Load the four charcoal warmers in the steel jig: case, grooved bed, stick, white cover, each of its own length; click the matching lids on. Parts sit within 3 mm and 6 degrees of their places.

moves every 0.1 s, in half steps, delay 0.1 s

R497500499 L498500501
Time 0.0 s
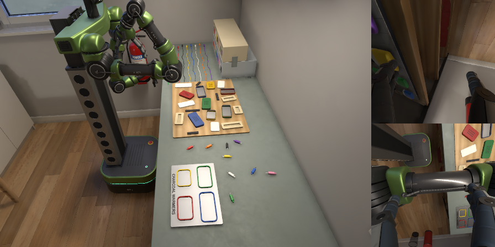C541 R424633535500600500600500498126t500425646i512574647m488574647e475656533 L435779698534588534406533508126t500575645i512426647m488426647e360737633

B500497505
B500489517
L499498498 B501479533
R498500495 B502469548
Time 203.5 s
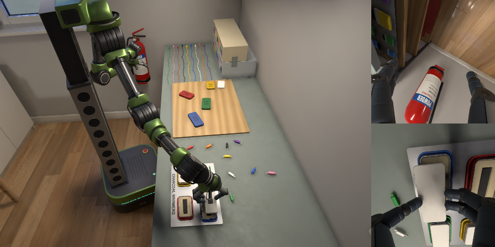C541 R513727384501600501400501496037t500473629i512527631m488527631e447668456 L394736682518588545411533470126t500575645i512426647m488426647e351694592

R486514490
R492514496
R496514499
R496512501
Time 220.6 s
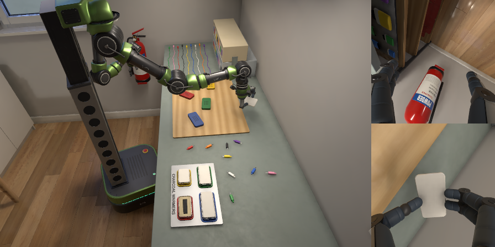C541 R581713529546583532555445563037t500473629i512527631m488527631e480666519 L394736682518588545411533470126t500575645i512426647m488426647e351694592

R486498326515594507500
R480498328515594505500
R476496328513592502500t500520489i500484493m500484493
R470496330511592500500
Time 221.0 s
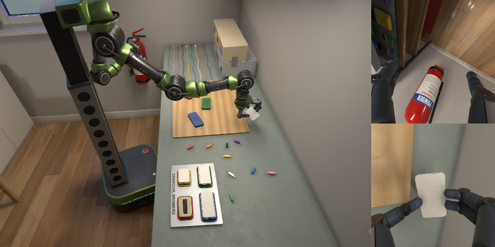C541 R580712497555583509581444515037t500473629i512527631m488527631e478667505 L394736682518588545411533470126t500575645i512426647m488426647e351694592

R464498330510592498500t500521488i500483492m500483492
R460498331511592496500
R455498334512590493500
R449496336512590493500t500522487i500481492m500482492
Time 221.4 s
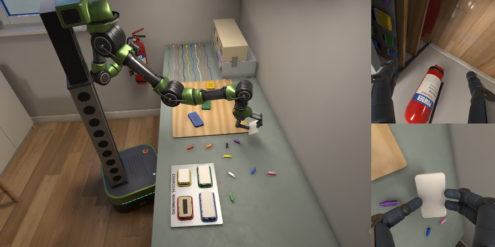C541 R574713469555582486577443470037t500473629i512527631m488527631e474669495 L394736682518588545411533470126t500575645i512426647m488426647e351694592

R443494336512592491500
R437494338513592489500
R428494343512594487500
R421494346514594486500
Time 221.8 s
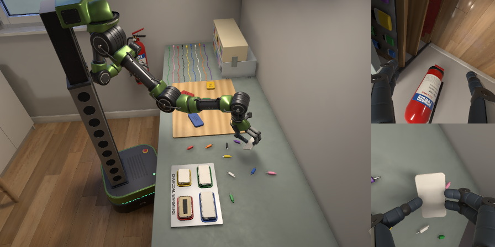C541 R566712446548581468553443437037t500473629i512527631m488527631e471670488 L394736682518588545411533470126t500575645i512426647m488426647e351694592

R412494351516596486500
R404494354518596485500
R396496361520598484500
R388496366524600483500
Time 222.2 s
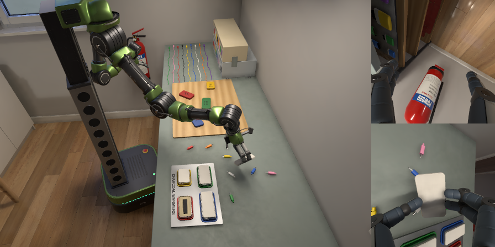C541 R552712421533582453508448415037t500473629i512527631m488527631e465672479 L394736682518588545411533470126t500575645i512426647m488426647e351694592

R378500376525604482500
R369502384529606481500
R360506395536608481500
R351512407540610481500
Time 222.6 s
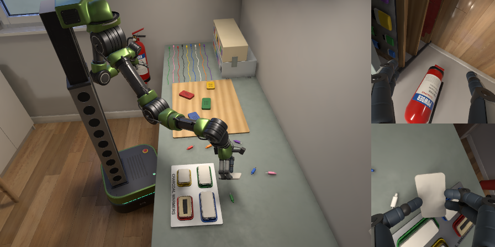C541 R533712400513587452454463419037t500473629i512527631m488527631e456674471 L394736682518588545411533470126t500575645i512426647m488426647e351694592

R347526424546610481500
R348542438550608480500
R359558457551600482500
R373566474548588485500
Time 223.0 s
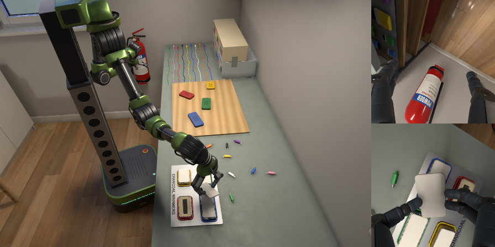C541 R509717388499596473412487455037t500473629i512527631m488527631e445676465 L394736682518588545411533470126t500575645i512426647m488426647e351694592

R395554487542570487500
R418536496535554490500
R447516500523534494500
hold
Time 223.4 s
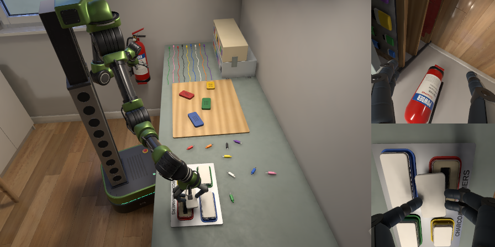C541 R491726386500600498400500493037t500473629i512527631m488527631e434679463 L394736682518588545411533470126t500575645i512426647m488426647e351694592

hold
R496498501502502499500
hold
hold
hold
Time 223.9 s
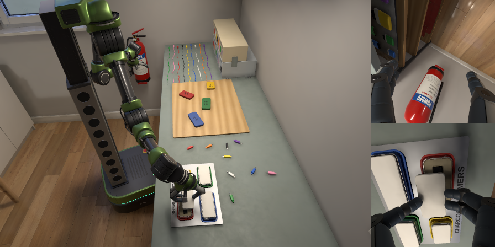C541 R490726386501600500400501496037t500473629i512527631m488527631e434679462 L394736682518588545411533470126t500575645i512426647m488426647e351694592

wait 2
R497498503
R498498505
hold
R499498503
hold
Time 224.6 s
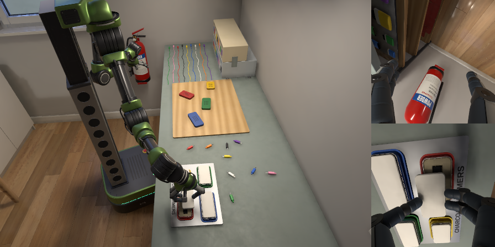C541 R490726387501600500400501496037t500473629i512527631m488527631e434680463 L394736682518588545411533470126t500575645i512426647m488426647e351694592

hold
R491500486
R482504475498502501500
R478508470499502503500
R480510473
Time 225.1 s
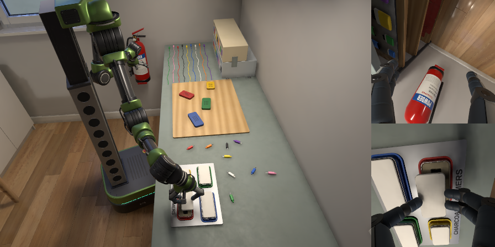C541 R489727384501600500400501497037t500473629i512527631m488527631e434679462 L394736682518588545411533470126t500575645i512426647m488426647e351694592

R487512481
R492514490
R497514497i500481491m500481491
R498512501
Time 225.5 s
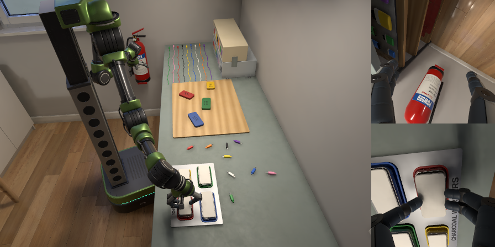C541 R487729381500600500400500497037t500473629i512527631m488527631e434677459 L394736682518588545411533470126t500575645i512426647m488426647e351694592

hold
hold
hold
hold
Rt500512494i500490496m500490496
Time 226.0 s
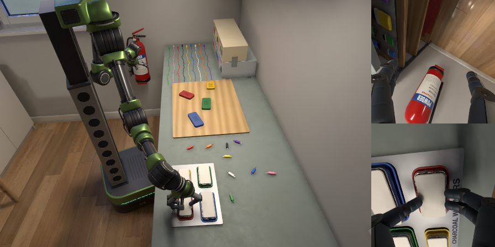C541 R487731381500600500400500497037t500473629i512527631m488527631e433677459 L394736682518588545411533470126t500575645i512426647m488426647e351694592

Rt500499500i500499500m500499500
Rt500498500i500501500m500501500
Rt500497500i500503500m500503500
Rt500496500i500505500m500505500
Rt500493505i500508504m500508504
Rt500494504
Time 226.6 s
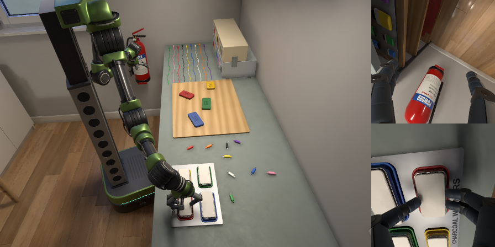C541 R487731381500600500400500497043t500470629i512530631m488530631e433677459 L394736682518588545411533470126t500575645i512426647m488426647e351694592

hold
Ri500501500
R498496501
R498490501
R498484501
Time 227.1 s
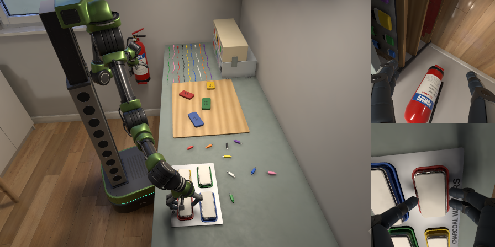C541 R487730381500600500400500497053t500465633i512535634m488535635e433677459 L394736682518588545411533470126t500575645i512426647m488426647e351694592

R498478501
R498474501
R498466501
R499456503
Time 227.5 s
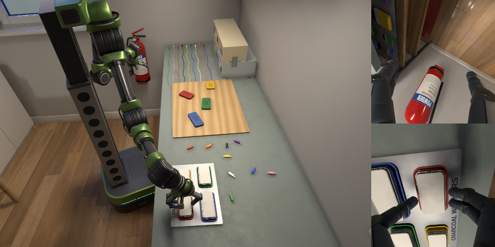C541 R487728381500600500400500497053t500465633i512535634m488535635e433677459 L394736682518588545411533470126t500575645i512426647m488426647e351694592

R499452503
R499456503
R498468501
R498480501
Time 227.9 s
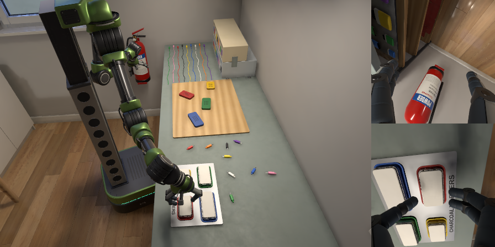C541 R487721381500600500400500497053t500465633i512535634m488535635e434677459 L394736682518588545411533470126t500575645i512426647m488426647e351694592

hold
hold
hold
Rt500499501
Rt500494505i500505505m500505504
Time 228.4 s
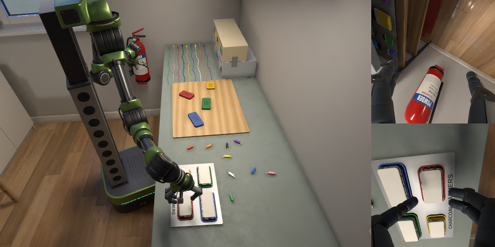C541 R487719381500600500400500497054t500465633i512535634m488535635e434676458 L394736682518588545411533470126t500575645i512426647m488426647e351694592

Rt500482511i500517511m500517510
Rt500470512i500527512m500527512
Rt500469507i500531507m500530507
Rt500481502i500519502m500518502
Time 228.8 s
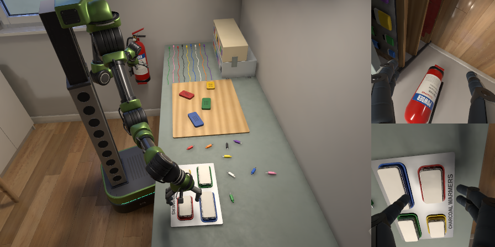C541 R487719381500600500400500497100t500440646i512557646m488558647e434676458 L394736682518588545411533470126t500575645i512426647m488426647e351694592

Rt500490499i500511499m500511499
hold
hold
R518498504490486502500t500504500i500495500m500495500
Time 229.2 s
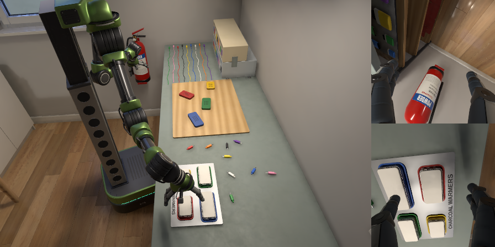C541 R487719381500600500400500497126t500425645i512573646m488574646e434676458 L394736682518588545411533470126t500575645i512426647m488426647e351694592

R543494508479470506500t500513500i500487500m500487500
R578484516465446509500i500488500m500488500
R605472526455428510500t500511500i500489500m500489500
R629466540449410512500t500511500i500489500m500488500
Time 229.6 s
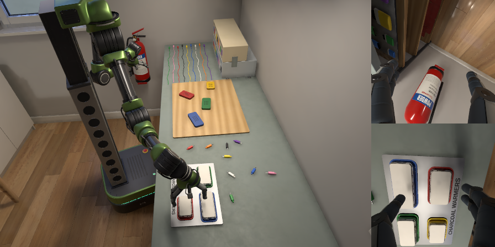C541 R494718382498599487402495479107t500437646i512561647m488561647e437676460 L394736682518588545411533470126t500575645i512426647m488426647e351694592

R646464556445400513500t500512500i500488500m500488500
R654468572445394513500t500511500i500488500m500488500
R653472587449394512500t500511500i500488500m500488500
R647478600453394511500t500504500i500497500m500497500
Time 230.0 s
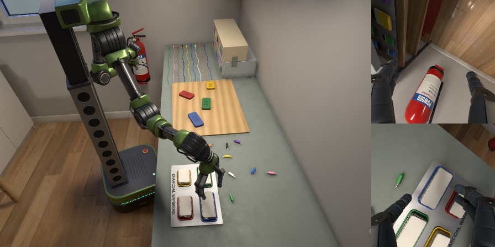C541 R521712392508590456433472431076t500452646i512545647m488546647e449676467 L394736682518588545411533470126t500575645i512426647m488426647e351694592

R638484610457396511500t500515498i500489499m500489499
R628490619461398510500t500504500i500497500m500497500
R621494628465402510500t500513498i500489499m500489499
R611496636469404509500t500497500i500501500m500501500
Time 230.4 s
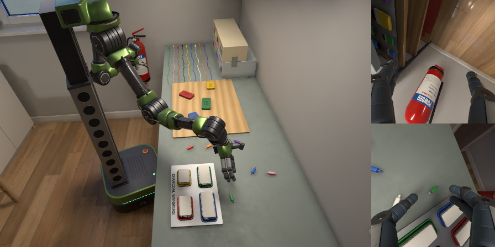C541 R543710410531580448481451415059t500462645i512538646m488538646e456676476 L394736682518588545411533470126t500575645i512426647m488426647e351694592

R603498643471406508500
R594498647473408508500t500494501
R586500654475408507500
R576500657477410506500
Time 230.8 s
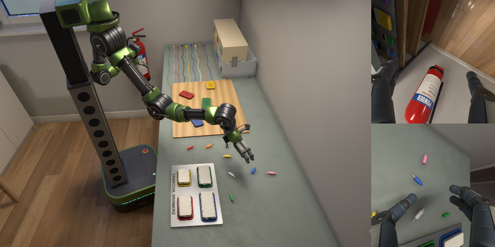C541 R560710433553574458526439426064t500458645i512540646m488540646e462676484 L394736682518588545411533470126t500575645i512426647m488426647e351694592

R569502662479410506500
R559500664478412504500
R552500668478412504500
R542500670480412503500
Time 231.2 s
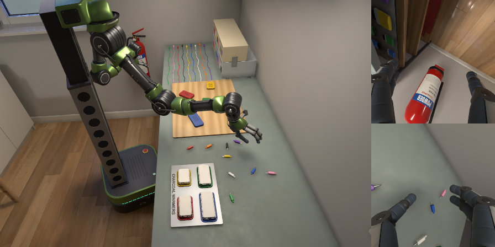C541 R571711460567572479559432456065t500458645i512540646m488540646e465677493 L394736682518588545411533470126t500575645i512426647m488426647e351694592

R535498672479412501500
R527498673481414500500
R521498675480414499500
R513498676480412497500
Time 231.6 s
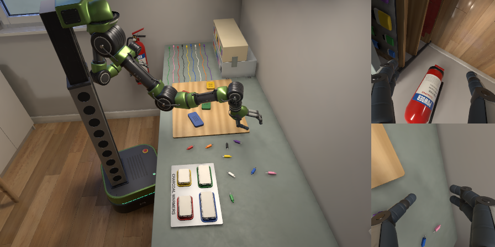C541 R577711488570571504571430496065t500458645i512540646m488540646e467677501 L394736682518588545411533470126t500575645i512426647m488426647e351694592

R506498676478412497500
R498498675477410496500
R491498675476410494500
R482498674476408492500
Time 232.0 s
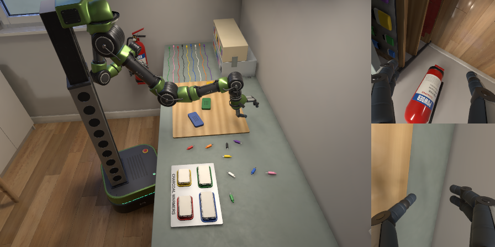C541 R578711513565572526564430533065t500458645i512540646m488540646e468677508 L394736682518588545411533470126t500575645i512426647m488426647e351694592

R474498675475406490500
R467496674474404488500
R459496674473402489500
R451494671469398486500
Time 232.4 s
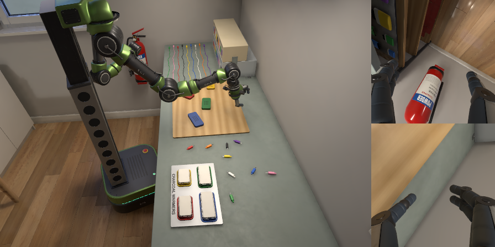C541 R574711542549574546532435569065t500458645i512540646m488540646e468677518 L394736682518588545411533470126t500575645i512426647m488426647e351694592

R444494669467396484500
R434496664464392483500
R424500661462388482500
R415504658455382480500
